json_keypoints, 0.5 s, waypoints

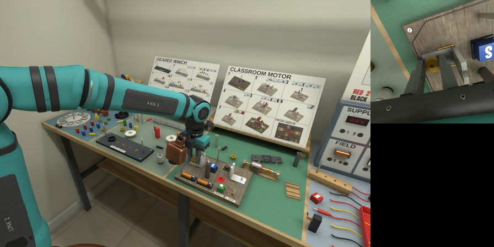R 506 -374 37, 0 0 -100, -36 -93 0, 25. Camera -124 -495 558, 85 21 -49, 25 -97 1
{"arm": {"points": [506.5, -373.9, 156.6, 513.9, -353.0, 36.6, 498.1, -394.7, 36.7]}}

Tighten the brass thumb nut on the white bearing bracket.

{"arm": {"points": [506.1, -373.6, 156.4, 517.1, -348.9, 36.5, 494.4, -397.4, 36.4]}}
